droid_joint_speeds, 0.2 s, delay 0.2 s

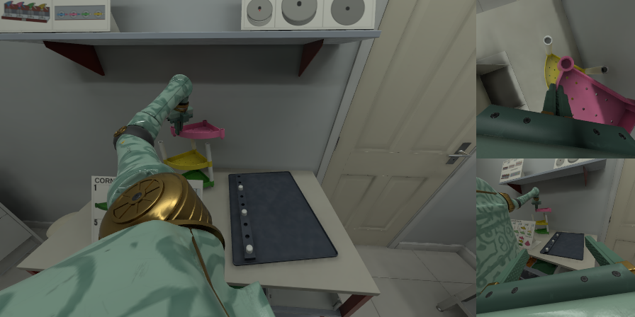R joints 15 46 1 125 -76 81 -83, 343 -162 383, 1 100 -7, 99 0 17, 110. L joints 111 107 -78 65 103 -136 117, 109 823 350, -18 29 -94, 87 49 -2, 2. Torso joints 424. Base. Head 66 32. Camera 76 82 634, 35 77 -53, 91 -41 0

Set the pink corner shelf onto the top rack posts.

[0.00, 0.00, 0.00, 0.00, 0.00, 0.00, 0.00, 0.00, -0.01, 0.01, -0.02, -0.12, -0.10, 0.13, -0.10, 1.00, 0.000, 0.000, 0.000, 0.00, 0.00, 0.00]
